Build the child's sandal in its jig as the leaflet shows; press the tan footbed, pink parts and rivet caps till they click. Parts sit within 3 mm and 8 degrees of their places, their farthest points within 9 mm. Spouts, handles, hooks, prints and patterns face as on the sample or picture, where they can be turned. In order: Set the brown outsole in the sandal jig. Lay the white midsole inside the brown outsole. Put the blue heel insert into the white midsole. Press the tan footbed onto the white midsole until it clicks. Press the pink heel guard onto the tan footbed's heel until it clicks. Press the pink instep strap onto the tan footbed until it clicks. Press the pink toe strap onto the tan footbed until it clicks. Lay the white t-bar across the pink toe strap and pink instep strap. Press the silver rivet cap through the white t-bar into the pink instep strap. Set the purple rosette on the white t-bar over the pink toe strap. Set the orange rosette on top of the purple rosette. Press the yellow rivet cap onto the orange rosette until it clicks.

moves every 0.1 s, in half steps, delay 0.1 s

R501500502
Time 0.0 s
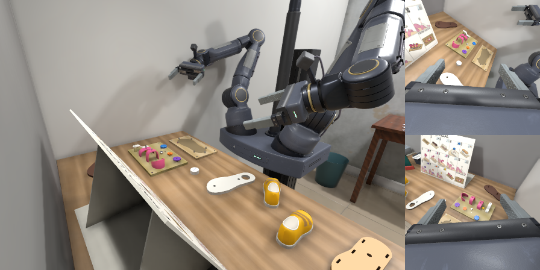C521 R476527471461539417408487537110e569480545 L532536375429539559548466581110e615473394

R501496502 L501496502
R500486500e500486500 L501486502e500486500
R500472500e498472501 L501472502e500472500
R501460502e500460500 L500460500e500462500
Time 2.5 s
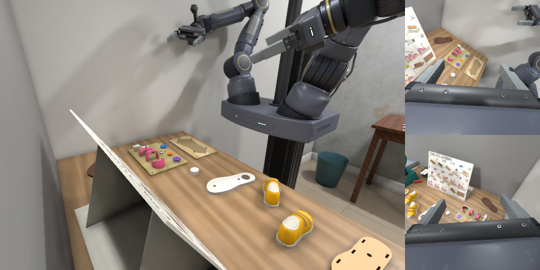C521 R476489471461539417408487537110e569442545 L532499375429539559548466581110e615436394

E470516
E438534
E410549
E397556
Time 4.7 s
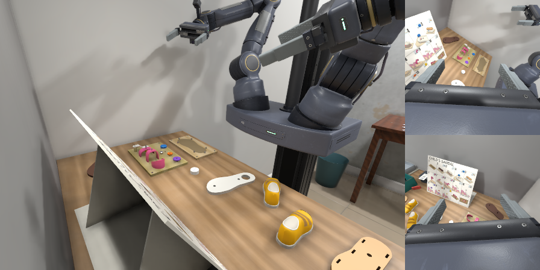C521 R478489449458539418410486540110e574442520 L531499351432539562551466579110e615435368

hold
hold
hold
hold
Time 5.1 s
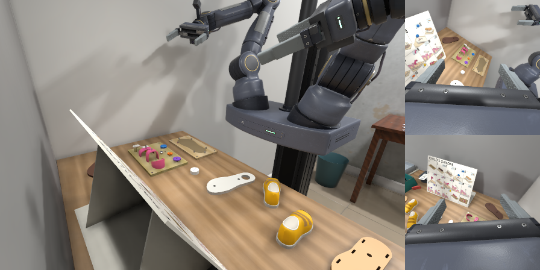C521 R478489451458539418410487540110e574442521 L531499352432539561551466579110e615436368

hold
hold
R491510497503498499500
R477522492507496498500
R457538483511494498500
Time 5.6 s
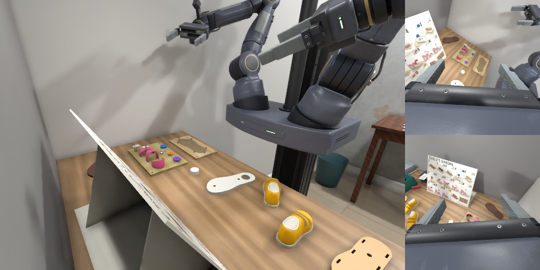C521 R477491450459540418409487539110e570440520 L531499352432539561551466579110e615436368

R440556478516492497500
R432568475518490496500
R431574474518488496469
R432576475519488494500
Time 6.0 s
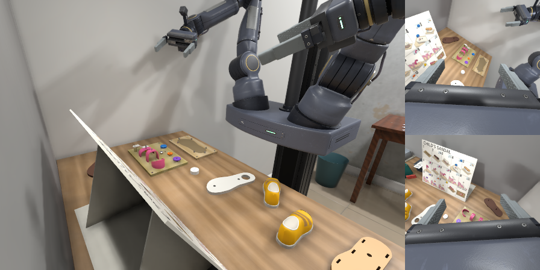C521 R464503445466551421406485531110e544434514 L531499352432539561551466579110e615436368

R432578475521488494500
R432578475520488496500
R436578478520490496500
R438578479520490496500
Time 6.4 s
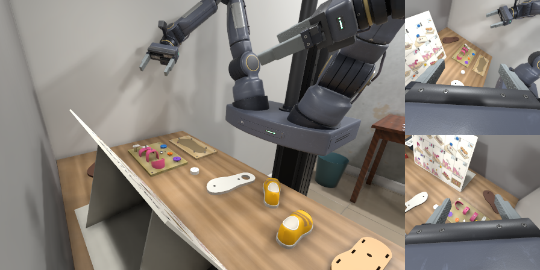C521 R449520439475564427403485520079e519434501 L531499352432539561551466579110e615436368

R438580479520490496500
R438580479518490496500
R438580479519488494500
R439580479521488494500
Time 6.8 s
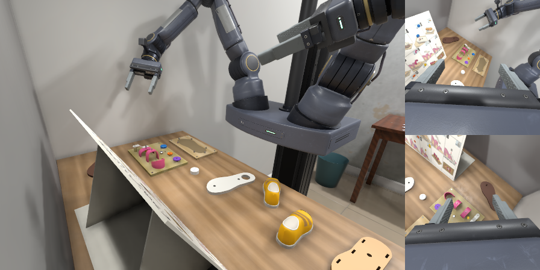C521 R435538434484575436401487509079e498443487 L531499352432540561551466579110e615435368

R441582480520490496500
R441584480520490496500
R441582480518488496500
R443582481518488496500
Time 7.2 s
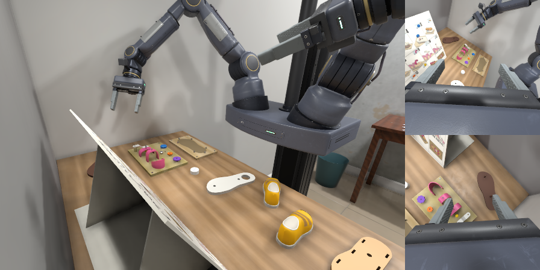C521 R422556430493584447400490499079e482458473 L531499352432540561551466579110e615435368

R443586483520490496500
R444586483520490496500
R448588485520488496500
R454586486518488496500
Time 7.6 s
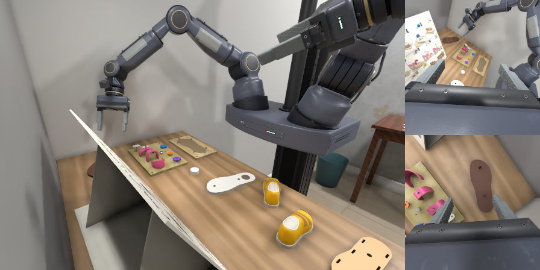C521 R409575426500591459401495489079e471480461 L531499352432540561551466579110e615435368

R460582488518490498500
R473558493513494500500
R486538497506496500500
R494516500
